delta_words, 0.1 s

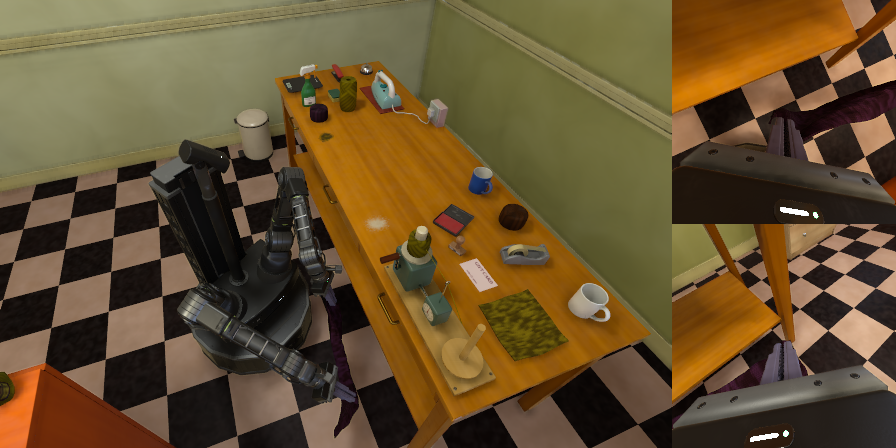R 47 1279 382, 69 71 -15, -18 -3 -98, 4. L -14 1282 742, 30 94 -16, -30 -7 -95, 5. Camera 1823, 0 74 67, 100 0 0

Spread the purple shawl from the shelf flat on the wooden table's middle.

R up 15 tipaway 0 close 4 L up 15 tipaway 0 close 5
